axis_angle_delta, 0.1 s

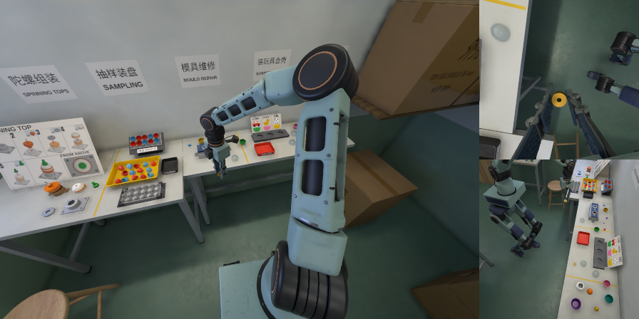R 484 141 913, 0 0 -100, -84 -54 0, 29. Base. Head -8 46. Camera -1 124 1494, 69 -10 -72, -15 -99 0

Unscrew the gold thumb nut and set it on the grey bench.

position: 0.0 0.0 0.0; gripper: 1.8
base: 5.9 -0.6 0.0
head: 0.1 0.0
